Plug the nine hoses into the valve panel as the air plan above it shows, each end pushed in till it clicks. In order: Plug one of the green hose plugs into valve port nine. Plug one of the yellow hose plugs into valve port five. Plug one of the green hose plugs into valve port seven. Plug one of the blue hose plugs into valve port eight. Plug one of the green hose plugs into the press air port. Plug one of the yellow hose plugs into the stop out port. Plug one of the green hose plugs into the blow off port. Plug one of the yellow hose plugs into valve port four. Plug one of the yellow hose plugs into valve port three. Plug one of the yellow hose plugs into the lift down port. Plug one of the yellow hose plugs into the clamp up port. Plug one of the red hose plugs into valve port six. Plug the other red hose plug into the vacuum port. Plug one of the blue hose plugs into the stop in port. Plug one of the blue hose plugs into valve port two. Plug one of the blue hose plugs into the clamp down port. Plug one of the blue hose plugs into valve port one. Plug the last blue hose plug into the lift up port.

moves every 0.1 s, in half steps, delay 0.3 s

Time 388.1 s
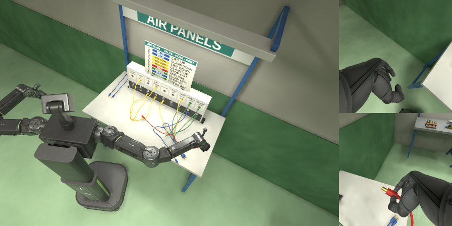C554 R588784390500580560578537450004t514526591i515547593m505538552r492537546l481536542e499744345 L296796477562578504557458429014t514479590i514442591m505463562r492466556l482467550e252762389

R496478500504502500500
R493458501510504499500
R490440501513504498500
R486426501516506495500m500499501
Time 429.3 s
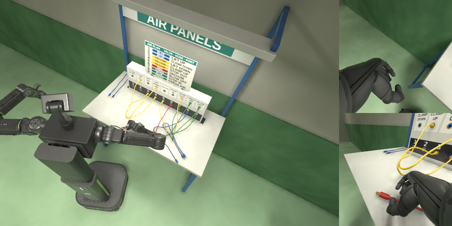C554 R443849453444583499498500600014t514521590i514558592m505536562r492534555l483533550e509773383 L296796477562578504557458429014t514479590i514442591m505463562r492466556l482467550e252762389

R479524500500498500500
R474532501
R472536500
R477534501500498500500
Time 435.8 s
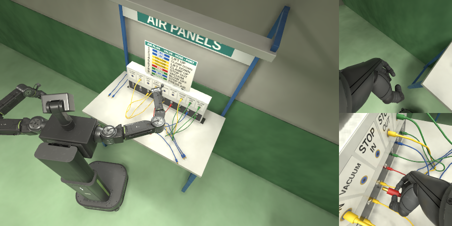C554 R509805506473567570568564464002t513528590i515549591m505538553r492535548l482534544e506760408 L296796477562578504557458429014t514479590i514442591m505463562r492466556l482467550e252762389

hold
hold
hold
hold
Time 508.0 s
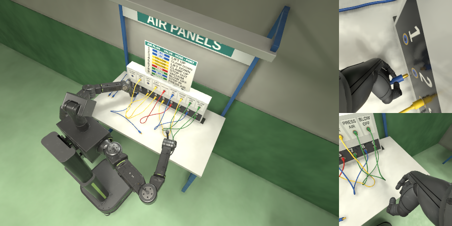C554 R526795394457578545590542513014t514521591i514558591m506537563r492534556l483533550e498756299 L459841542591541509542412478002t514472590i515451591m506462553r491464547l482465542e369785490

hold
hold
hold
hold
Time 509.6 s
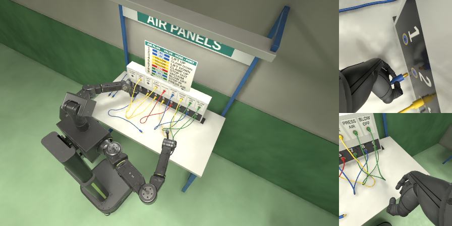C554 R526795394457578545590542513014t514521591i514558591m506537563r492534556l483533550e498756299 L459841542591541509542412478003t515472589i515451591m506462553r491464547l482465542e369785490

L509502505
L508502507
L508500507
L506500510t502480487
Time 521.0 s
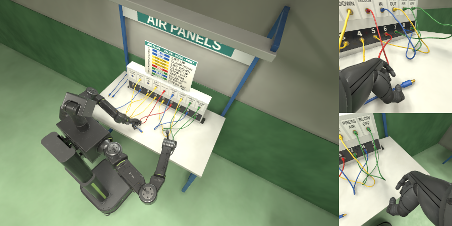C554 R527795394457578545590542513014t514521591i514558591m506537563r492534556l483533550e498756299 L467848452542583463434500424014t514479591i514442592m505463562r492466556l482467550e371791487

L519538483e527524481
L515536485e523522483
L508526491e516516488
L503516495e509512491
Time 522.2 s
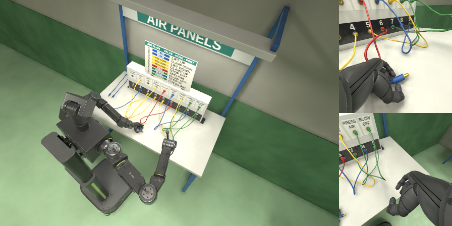C554 R527795394457578545590542513014t514521591i514558591m506537563r492534556l483533550e498756299 L472858449543583464435500424012t514478591i514444592m505463562r492466556l482467550e376798483

Lt500498500i501505500
Lt500499498i501504498
Lt502488494i503512493m500500498r500500498l500500498
Lt503480488i504519486m500500497
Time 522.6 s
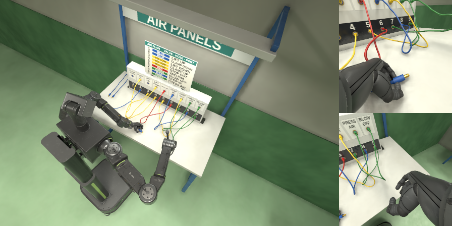C554 R527795394457578545590542513014t514521591i514558591m506537563r492534556l483533550e498756299 L472858449543583464435500424006t514474591i515449592m505463562r492466555l482467550e376798483

Lt503478487i502520485r500500498l501500498
L498496499i500519486m500500497r500500498l501499498
L498488499t504478487r500500498
L497474501i504520486m500500497r500500498l500500498
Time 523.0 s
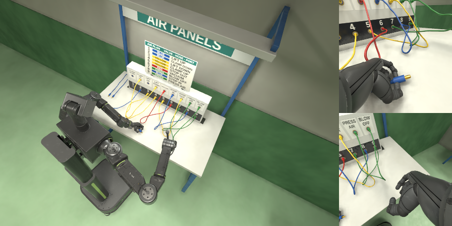C554 R527795394457578545590542513014t514521591i514558591m506537563r492534556l483533550e498756299 L472858449542583464435500424003t514473590i518452591m505463560r492466554l482467548e376798483

L497458501r500500498l500500498
L497446501
L498448499t505478486i505521485m500500498r500500498l500500498e503470515
L497458498e504472514
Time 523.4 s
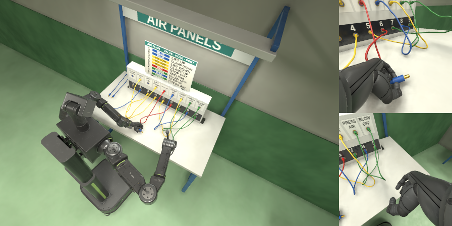C554 R527795394457578545590542513014t514521591i514558591m506537563r492534556l483533550e498756299 L472856448543583464435500424002t513472590i516452591m505463557r492466552l482466546e376797483

L498472499m500500498r500500498l500499498
hold
hold
Lm500499499r500499499
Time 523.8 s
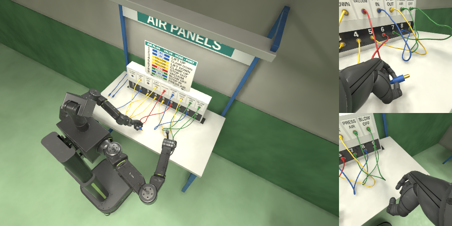C554 R527795394457578545590542513014t514521591i514558591m506537563r492534556l483533550e498756299 L472848448543583464435500424002t513473590i515452591m505463554r492466549l482466544e376793486

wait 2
L489490496497498501500
L477478492494494503500t504478486r499499499
L458456485487488507500
L441438483479482509500
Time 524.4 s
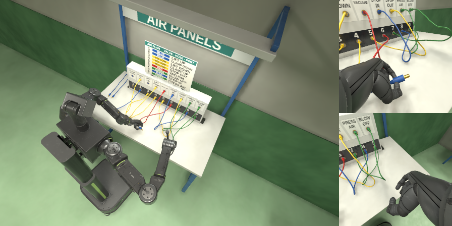C554 R527795394457578545590542513014t514521591i514558591m506537563r492534556l483533550e498756299 L472846448543583464435500424003t513473590i515452591m505462553r492465548l482465543e376792486

L430420490470474513500e454462525
L425412504461470517500e449450526
L425408520454466520500e439440528
L425406531450464520500e426434525
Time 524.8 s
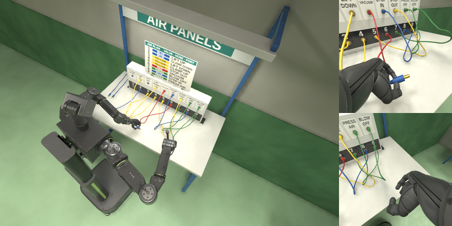C554 R527795394456578545590542513014t514521591i514558591m506537563r492534556l483533550e498756299 L467840446543582461440493420003t513472590i515452591m505462553r491464547l482465543e373790488

L426404539446462518500
L427404544445462517500
L428408547447460514500
L430412555448458510500
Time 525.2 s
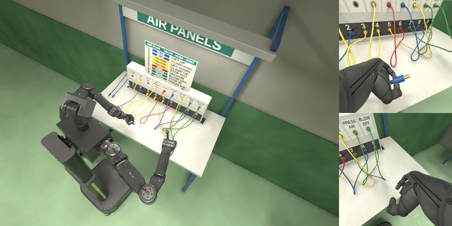C554 R527795394456578545590542513014t514521591i514558591m506537563r492534556l483533550e498756299 L454825448543575450458468415003t513472590i515452591m505462553r491464547l482465543e362781492

L433418566458456506500
L435426576464452503500
L439430585472452500500
L439436588475450500500
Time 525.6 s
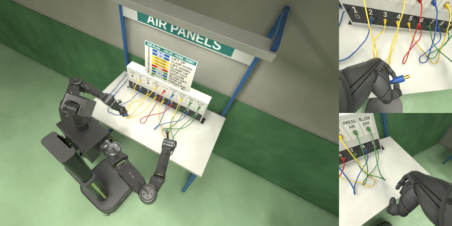C554 R526795394456578545590542513014t514521591i514558591m506537563r492534556l483533550e498756299 L443810456551561440481440422003t513472590i515452591m505462553r491464547l482465543e346771493

L442438591478450499500
L445444593480450498500
L452456597485450498500
L461472602491450500500
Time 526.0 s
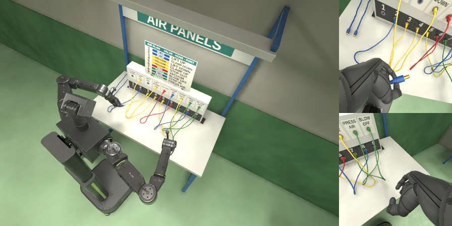C554 R526795394456578545590542513014t514521591i514558591m506537563r492534556l483533550e498756299 L434799468565552445500427432003t513472590i515452591m505462553r491464547l482465543e329764489

L472492608498450503500
L480506613502452508500e503492504
L488516615505452512500
L495520614505454512500
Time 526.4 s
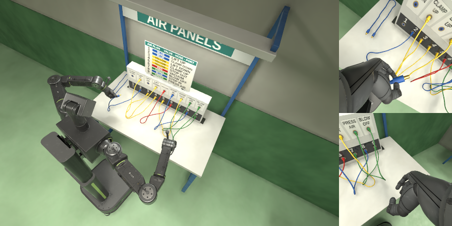C554 R526795394457578545590542513014t514521591i514558591m506537563r492534556l483533550e498756299 L425789487581546463520420444003t512472590i515452591m505462553r491464547l482465543e320761484

L506528611505456512500
L520536608503462511500
L532544603503466511500
L540548600503470511500
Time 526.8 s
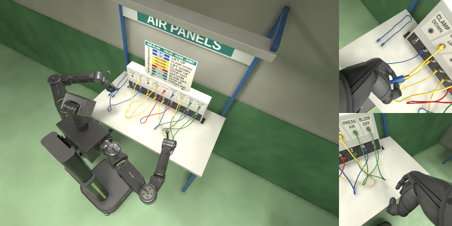C554 R526795394457578545590542513014t514521591i514558591m506537563r492534556l483533550e498756299 L422791507585550487539422451003t512472590i515452591m505462553r491464547l482465543e321760485

L544548598503472511500
L546544594501476510500
L543536586501482507500e588510522
L539526577502488505500e578502516
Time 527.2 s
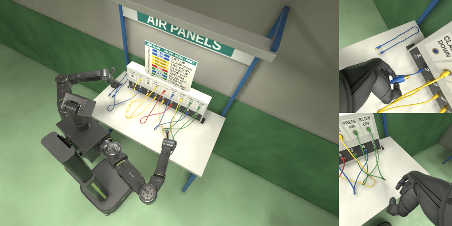C554 R526795394457578545590542513014t514521591i514558591m506537563r492534556l483533550e498756299 L427798526583556504553425460003t512472590i515452591m505462553r491464547l482465543e332763490

L535516568
L533510560
L526506544503498499500
L519504531
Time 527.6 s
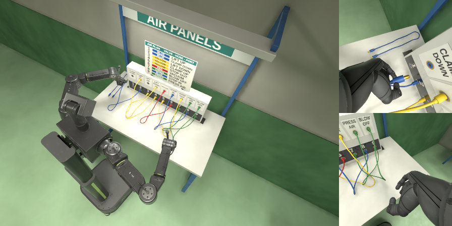C554 R526795394457578545590542513014t514521591i514558591m506537563r492534556l483533550e498756299 L434805542579560513560427467003t512472590i515452591m505462553r491464547l482465543e346765494

hold
hold
L500498500
hold
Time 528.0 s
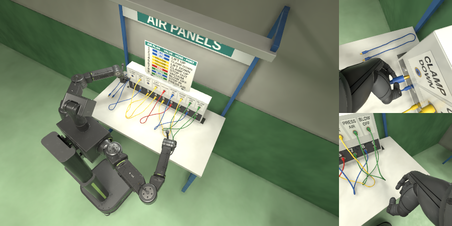C554 R526795394457578545590542513014t514521591i514558591m506537563r492534556l483533550e498756299 L438807551579560515561428468003t512472590i515452591m505462553r491464547l482465543e355765495

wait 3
L497500501
L500502504
L502504508
L504506509
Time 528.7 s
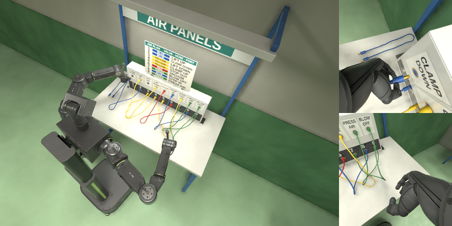C554 R526795394457578545590542513014t514521591i514558591m506537563r492534556l483533550e498756299 L439807552579560515561428467003t512472590i515452591m505462553r491464547l482465543e356765495

L504504509
L504504509
L504500509
L503500511
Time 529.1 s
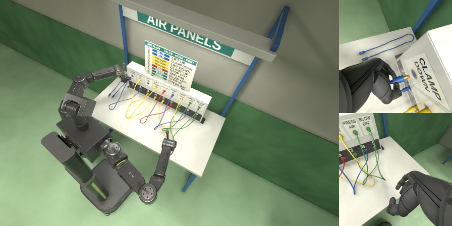C554 R526795394457578545590542513014t514521591i514558591m506537563r492534556l483533550e498756299 L440808553579560515561428467003t512472590i515452591m505462553r491464547l482465543e358766495

L505498512
L505498512
L504498509
L497498498
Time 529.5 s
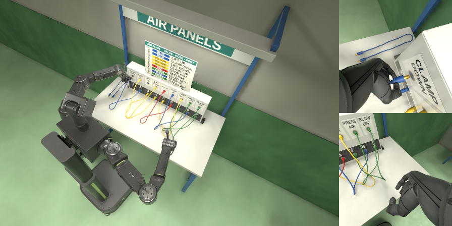C554 R526795394457578545590542513014t514521591i514558591m506537563r492534556l483533550e498756299 L441808555579560515561428467003t512472590i515452591m505462553r491464547l482465543e360766495

hold
hold
hold
hold
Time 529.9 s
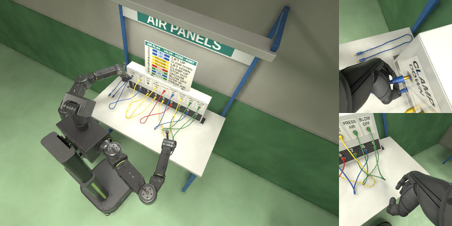C554 R526795394457578545590542513014t514521591i514558591m506537563r492534556l483533550e498756299 L441808556579559515561428467003t512472590i515452591m505462553r491464547l482465543e361766495

hold
hold
hold
L496498495
